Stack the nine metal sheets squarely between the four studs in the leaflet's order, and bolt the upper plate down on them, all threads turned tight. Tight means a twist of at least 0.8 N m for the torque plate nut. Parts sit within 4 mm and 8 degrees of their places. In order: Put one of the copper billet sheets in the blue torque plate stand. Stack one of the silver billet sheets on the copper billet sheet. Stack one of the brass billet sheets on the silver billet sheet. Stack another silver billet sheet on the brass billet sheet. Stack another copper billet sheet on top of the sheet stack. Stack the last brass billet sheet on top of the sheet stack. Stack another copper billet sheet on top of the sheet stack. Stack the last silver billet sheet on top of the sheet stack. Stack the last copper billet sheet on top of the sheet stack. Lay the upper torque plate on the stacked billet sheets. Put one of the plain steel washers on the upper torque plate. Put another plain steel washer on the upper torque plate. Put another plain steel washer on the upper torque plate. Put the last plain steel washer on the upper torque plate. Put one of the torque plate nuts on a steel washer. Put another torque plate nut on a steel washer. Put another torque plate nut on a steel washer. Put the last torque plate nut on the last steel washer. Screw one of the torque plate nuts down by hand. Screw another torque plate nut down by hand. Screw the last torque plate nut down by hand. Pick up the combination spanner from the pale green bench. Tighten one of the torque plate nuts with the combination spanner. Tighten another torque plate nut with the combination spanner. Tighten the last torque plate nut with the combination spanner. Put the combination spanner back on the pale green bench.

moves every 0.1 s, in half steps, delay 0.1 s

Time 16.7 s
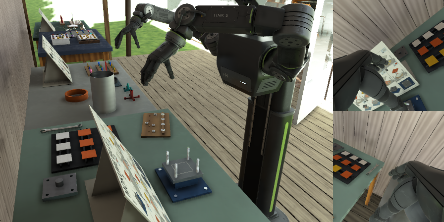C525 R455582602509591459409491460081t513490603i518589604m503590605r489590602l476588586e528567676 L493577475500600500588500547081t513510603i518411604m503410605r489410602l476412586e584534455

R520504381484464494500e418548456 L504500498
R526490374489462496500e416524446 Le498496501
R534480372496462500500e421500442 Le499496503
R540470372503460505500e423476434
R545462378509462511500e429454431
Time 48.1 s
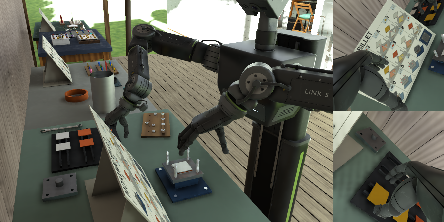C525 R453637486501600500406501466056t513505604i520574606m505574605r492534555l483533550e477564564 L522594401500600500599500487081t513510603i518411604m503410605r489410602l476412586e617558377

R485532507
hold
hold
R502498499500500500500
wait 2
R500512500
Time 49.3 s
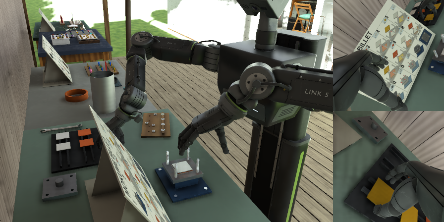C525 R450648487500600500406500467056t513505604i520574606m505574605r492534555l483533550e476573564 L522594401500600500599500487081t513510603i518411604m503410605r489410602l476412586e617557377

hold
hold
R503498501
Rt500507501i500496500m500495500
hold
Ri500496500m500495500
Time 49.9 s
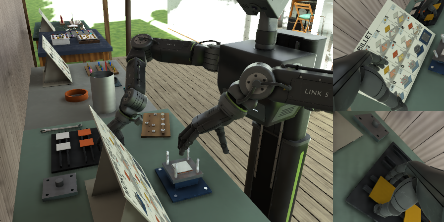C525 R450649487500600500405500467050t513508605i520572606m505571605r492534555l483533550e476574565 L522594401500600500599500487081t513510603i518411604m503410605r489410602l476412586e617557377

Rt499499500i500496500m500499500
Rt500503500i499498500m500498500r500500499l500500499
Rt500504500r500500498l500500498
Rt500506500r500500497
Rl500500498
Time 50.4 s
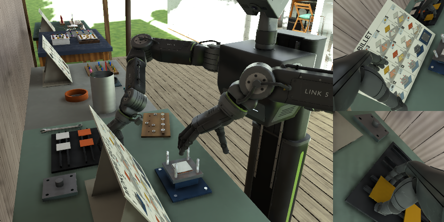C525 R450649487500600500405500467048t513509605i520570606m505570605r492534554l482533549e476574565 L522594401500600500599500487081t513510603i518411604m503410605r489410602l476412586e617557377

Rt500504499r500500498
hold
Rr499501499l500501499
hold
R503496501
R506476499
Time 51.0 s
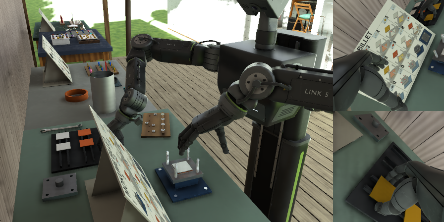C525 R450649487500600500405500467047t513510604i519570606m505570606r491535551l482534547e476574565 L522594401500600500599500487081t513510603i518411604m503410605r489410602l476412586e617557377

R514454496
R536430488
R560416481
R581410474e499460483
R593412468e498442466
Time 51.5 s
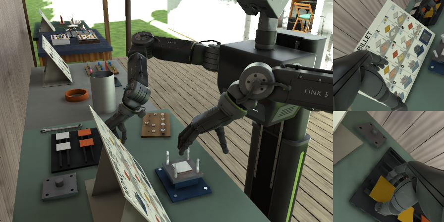C525 R455640485500600500405500467047t513510604i519570606m505570606r491535551l482534547e476571565 L522594401500600500599500487081t513510603i518411604m503410605r489410602l476412586e617557377

R601418460502498499500e498414444
R603428451e503396415
R602450435502498499500e508388384
R598474422e520390357
R599494413500498500500e535398337
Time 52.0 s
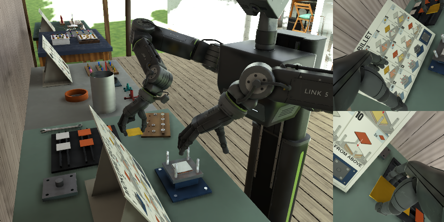C525 R474624476500600500406500467047t513510604i519570606m505570606r491535551l482534546e476555553 L522594401500600500599500487081t513510603i518411604m503410605r489410602l476412586e617557377

R601502412e548414335
R605504417e561428340
R608502424e561454355
R609502430500498500500e558476372
R605504436e553494390
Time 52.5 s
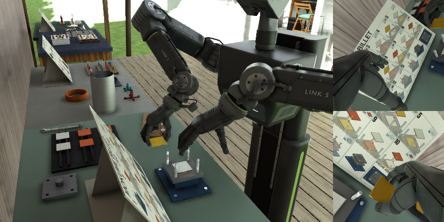C525 R495624458499600500406500466047t513510604i519570606m505570606r491535551l482534546e486537520 L522594400500600500599500487081t513510603i518411604m503410605r489410602l476412586e617557377

R587510449e552496408
R563516465e549492429
R536514482e535492456
Re517496479
hold
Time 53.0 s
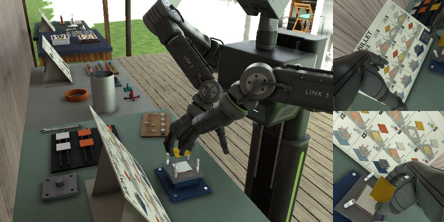C525 R512626448499600500406500465047t513510604i519570606m505570606r491535551l482534546e497535502 L522594400500600500599500487081t513510603i518411604m503410605r489410602l476412586e617557377

Ri501499500m499497499
hold
hold
R503516503499498498500
R503534503
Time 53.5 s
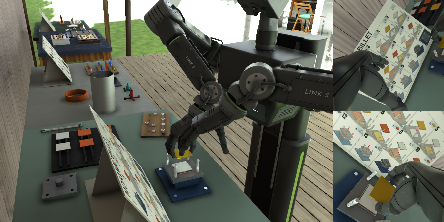C525 R512627448500600500406500465047t513510604i520570606m505569605r491535551l482534546e497535501 L522595400500600500599500487081t513510603i518411604m503410605r489410602l476412586e617557377

R502548504499496498500
R502552504
R502550504
R502542504e491538480
R502528504e492528488
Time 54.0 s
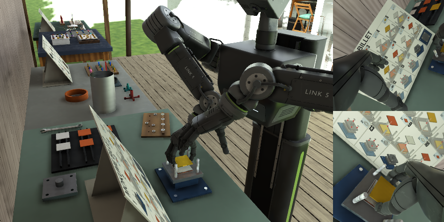C525 R513635448501600500407501463047t513510604i520570606m504569605r491535551l482534546e496541497 L522595400500600500599500487081t513510603i518411604m503410605r489410602l476412586e617557377

Rt500503500m500499500e493518494
Rt500501500
Rt500499500i500501500m500501500
Rt500499500i500502500m500501500
Rt500498500i500503500m500502500
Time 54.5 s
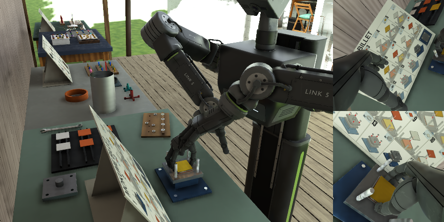C525 R513639448501600500407501463048t513509604i520570606m505570605r491535551l482534546e495544495 L522594400500600500599500487081t513510603i518411604m503410605r489410602l476412586e617557377

Rt500497500i500503500m500503500
Rt500496500
Rr500500502l500500501
hold
Rm501500500l500500501
Rr500500502l500500501
Rl500500501
Rl500500501
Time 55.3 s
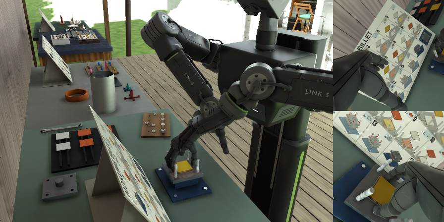C525 R513639448501600500407501463056t513505604i520574606m505573605r491534554l482534548e495544495 L522594400500600500599500487081t513510603i518411604m503410605r489410602l476412586e617557377

hold
Rr500499501
hold
Rl501500501
R500500504
hold
Rl500499500
hold
Rl500499500
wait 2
R499474503m500501500
R497448503
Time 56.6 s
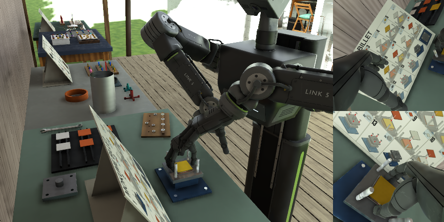C525 R513639448501600500407501463056t513505604i520574606m506573605r491533556l482533550e494544496 L522594400500600500599500487081t513510603i518411604m503410605r489410602l476412586e617557377

R479420512
R455412523e488442580
R420432537
R395462548
R382482563500502500500
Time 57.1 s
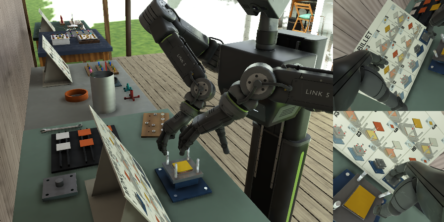C525 R504625451501600500407500463057t513505604i520574606m506574605r491533556l482533550e492535508 L522594400500600500599500487081t513510603i518411604m503410605r489410602l476412586e617557377

R384484578e464496622
R404474597e470502641
R423464610501502502500e477512656
R425470609e476538663
R408484597501502502500e479560651
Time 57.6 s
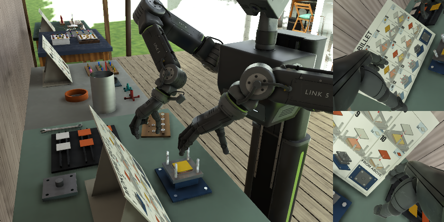C525 R483620469501600499407500464057t513505604i520574606m506574605r491533556l482533550e484535535 L522595400500600500599500487081t513510603i518411604m503410605r489410602l476412586e617558377

R388508573e476586625
R375524553e475600595
R368536539501502502500e476604568
R366538533501504502500e481594550
R365540531m500499500e486578533
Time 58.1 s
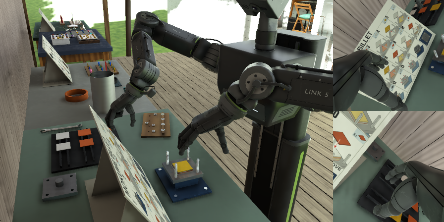C525 R459623481501600500406501465057t513505604i520574606m506574605r491533556l482533550e480551561 L522594401500600500599500487081t513510603i518411604m503410605r489410602l476412586e617558377

R365538531
R366538529e489548501
R366538529e487548491
R365538527e486538478
R365538527499502503500
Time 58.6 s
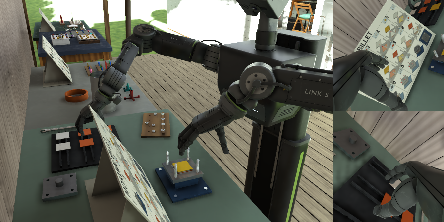C525 R431631488501600500406501466056t513505604i520574606m506573605r491533556l482533550e477564565 L522594401500600500599500487081t513510603i518411604m503410605r489410602l476412586e617558377

R368538525
R377540524
R405542517
R434542510
R467530504
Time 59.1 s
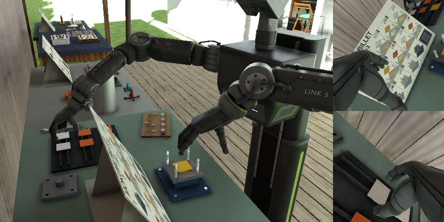C525 R406640493502600500406502467056t513505604i520574606m506573605r491533556l482533550e474571557 L522594401500600500599500487081t513510603i518411604m503410605r489410602l476412586e617558377

hold
hold
hold
hold
hold
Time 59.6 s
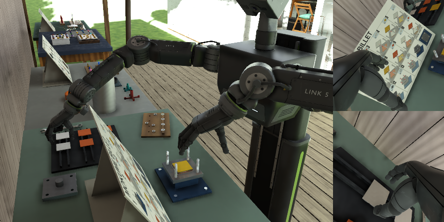C525 R403643493500600500406500467056t513505604i520574606m506573605r491533556l482533550e473574554 L522594401500600500599500487081t513510603i518411604m503410605r489410602l476412586e617558377

hold
R502498499
R503498497
hold
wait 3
R503512503
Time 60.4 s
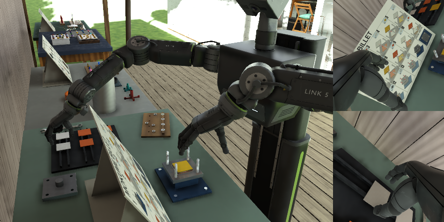C525 R403643492500600500406500467056t513505604i520574606m506573605r491533556l482533550e473574554 L522594401500600500599500487081t513510603i518411604m503410605r489410602l476412586e617558377

R504524505500502500500
R504534505
R503534503
R503524503
hold
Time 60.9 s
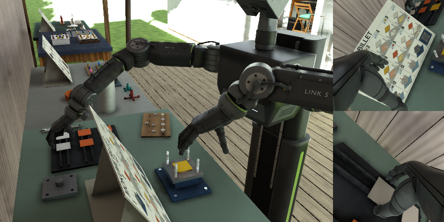C525 R403648493500600500405500467056t513505604i520574606m506573605r491533556l482533550e473576553 L522594401500600500599500487081t513510603i518411604m503410605r489410602l476412586e617558377

hold
R501498502
hold
Rt500506500i499496500m500495500
hold
Ri500496500m500495500
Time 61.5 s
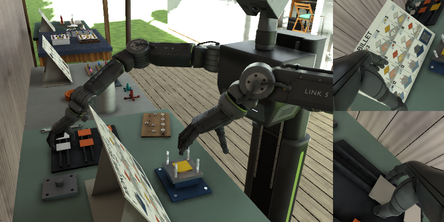C525 R403649493500600500405500467054t513506604i520573606m506572605r491533556l482533550e473577553 L522594401500600500599500487081t513510603i518411604m503410605r489410602l476412586e617558377

Rt500504500i500496500m500499500
Rt500503500i500499500m500499500
Rt500505500m500498500r500501498l501500499
Ri500499500m500497500r500500497l501500498
hold
Rr500500498l500500498
hold
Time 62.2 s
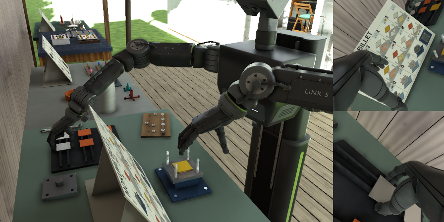C525 R403649493500600500405500467047t513510604i520570606m506569606r492534553l482533547e473577553 L522594401500600500599500487081t513510603i518411604m503410605r489410602l476412586e617558377

hold
R511478499
R522456496e503470512
R552442489r500501499l500501499
R583440484
R609446479
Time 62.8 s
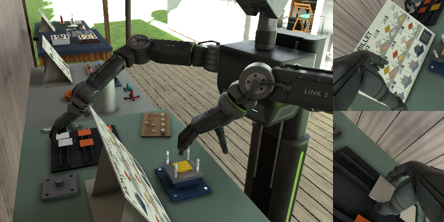C525 R408643492500600500405500467047t513510604i520570606m506569606r492534552l482533546e473573555 L522594401500600500599500487081t513510603i518411604m503410605r489410602l476412586e617558377

R623450476
R629456474502498499500
R630456476
R630456476e509476516
R632458475e506472504
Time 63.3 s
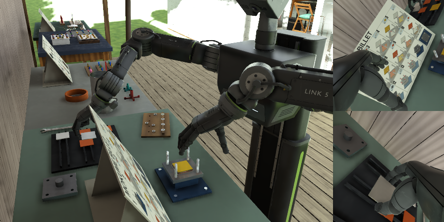C525 R432633487499600500406499467047t513510605i520570606m506569606r492535551l482534546e476568564 L522594401500600500599500487081t513510603i518411604m503410605r489410602l476412586e617558377

R632458475
R632458475
R629458474499498498500
R631458473e498458468
R629460469e502430442
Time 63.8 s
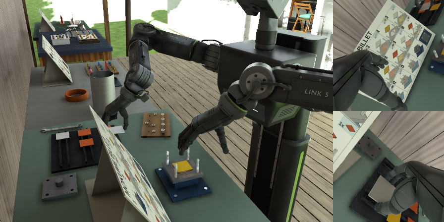C525 R459625482499600500406499467047t513510605i520570606m506569606r492535551l482534546e477562564 L522594401500600500599500487081t513510603i518411604m503410605r489410602l476412586e617557377

R627466461e509404414
R611482440e515396379
R593500420e518412353
R580516402e523434335
R577524399e531456336
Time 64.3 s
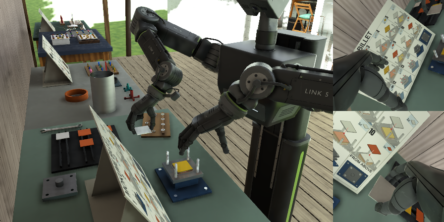C525 R482620470499600500406499466047t513510605i520570606m506569606r492535551l482534546e479546546 L522594401500600500599500487081t513510603i518411604m503410605r489410602l476412586e617558377

R589522406499498498500e544462346
R603514422e557466360
R614506437e560474376
R614504450500498500500e556486393
R595510463e554492411
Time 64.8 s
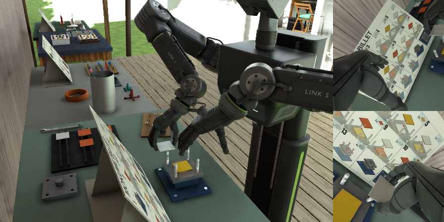C525 R501624452500600500406500466047t513510605i520570606m506569606r492535551l482534546e488537515 L522594400500600500599500487081t513510603i518411604m503410605r489410602l476412586e617557377

R568516475e550490431
R538514487e535492457
R518508496e519494478
hold
hold
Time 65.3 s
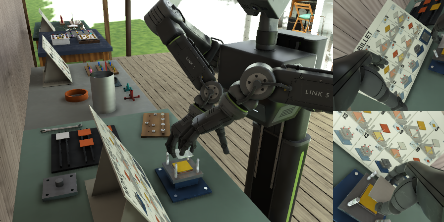C525 R512627448500600501406500465047t513510605i520570606m506569606r492535551l482534546e497535501 L522594400500600500599500487081t513510603i518411604m503410605r489410602l476412586e617557377

hold
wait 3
R500498504
R498498505
hold
hold
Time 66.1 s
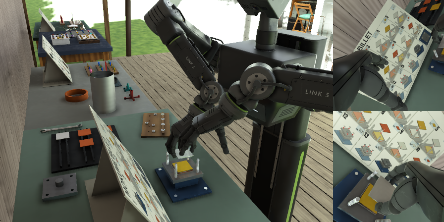C525 R512627448500600500406500465047t513510605i520570606m506569606r492535551l482534546e497535501 L522594400500600500599500487081t513510603i518411604m503410605r489410602l476412586e617557377

hold
R502516504
R503532505
R503546505498498501500
R502550504
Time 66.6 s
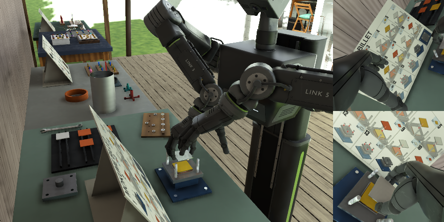C525 R512630448500600500406500465047t513510605i520570606m506569606r492535551l482534546e497536500 L522594400500600500599500487081t513510603i518411604m503410605r489410602l476412586e617557377

R500548504e486542480
R502540504
R500526504
R501514502t500503500
R501504502t500501500i500499500m500499500
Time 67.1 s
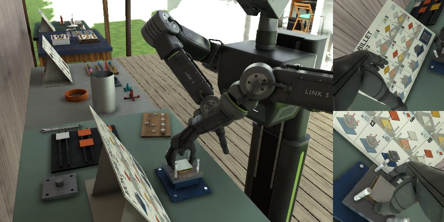C525 R512638448500600500407500464047t513510605i520570606m506569606r492535551l482534546e495543496 L522595400500600500599500487081t513510603i518411604m503410605r489410602l476412586e617557377

Rt500499500i500501500m500501500
Rt500499500i500502500m500502500
Rt500498500i500503500m500502500
Rt500497500i500503500m500503500
Rt500497500m500503500
Rr500500502l500500501
Rl500500502
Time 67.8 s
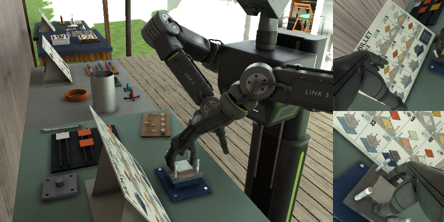C525 R512639448500600500407500464055t512506605i520573606m506573606r492535551l482534546e495544495 L522594400500600500599500487081t513510603i518411604m503410605r489410602l476412586e617557377

Rl500500502
Rr500500502
Rl500500501
Rl500500501
Rr500500501
hold
R501486502r500499501l501500501
R501464502
R491438509
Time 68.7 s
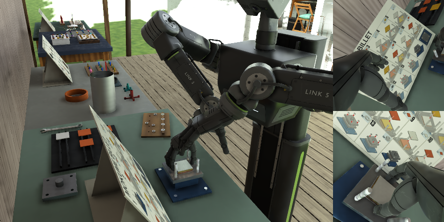C525 R512638448500600500407500464056t512505605i520573606m506574606r492534555l482534549e495544496 L522595400500600500599500487081t513510603i518411604m503410605r489410602l476412586e617557377

R473418519l500499500
R448424535
R418448551l500499500e468466603
R398474565500502500500e460482611
R388488573e461494617
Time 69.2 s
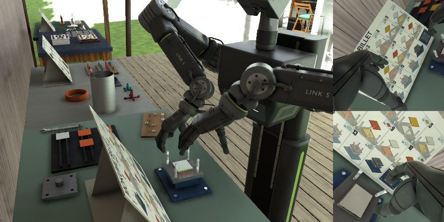C525 R503625454500600500407500464056t513505605i520573606m506574606r492533556l482533550e492535509 L522594400500600500599500487081t513510603i518411604m503410605r489410602l476412586e617557377

R391488579e466500623
R395478583500502500500e467512638
R401472587e469528648
R402470589e471548657
R399482586e477568647
